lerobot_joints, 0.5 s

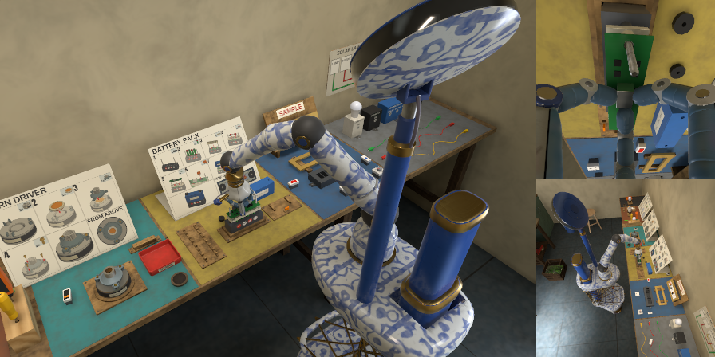R joints -42 38 -12 95 -5 49 61, 495 229 96, 8 -17 -98, 89 -42 15, 16, tips 0 -18 132, 15 8 132, -11 6 130. Torso joints 531. Base. Camera -491 800 1138, 64 -45 -62, -57 -82 0
{"j1.pos": -41.9, "j2.pos": 37.9, "j3.pos": -11.9, "j4.pos": 95.2, "j5.pos": -4.8, "j6.pos": 49.2, "j7.pos": 61.4, "grip.pos": 11, "thumb_x.pos": 0.0, "thumb_y.pos": -17.7, "thumb_z.pos": 131.9, "index_x.pos": 14.7, "index_y.pos": 8.0, "index_z.pos": 132.3, "middle_x.pos": -11.5, "middle_y.pos": 6.3, "middle_z.pos": 130.0, "t1.pos": 530.7, "forward.pos": 0.0, "left.pos": 0.0, "turn_left.pos": 0.0}

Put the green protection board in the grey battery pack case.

{"j1.pos": -41.9, "j2.pos": 37.8, "j3.pos": -11.9, "j4.pos": 95.2, "j5.pos": -4.8, "j6.pos": 49.1, "j7.pos": 61.4, "grip.pos": 13, "thumb_x.pos": 0.0, "thumb_y.pos": -19.4, "thumb_z.pos": 131.9, "index_x.pos": 16.2, "index_y.pos": 9.0, "index_z.pos": 132.3, "middle_x.pos": -13.0, "middle_y.pos": 7.3, "middle_z.pos": 130.2, "t1.pos": 530.7, "forward.pos": -0.1, "left.pos": 0.1, "turn_left.pos": 0.0}
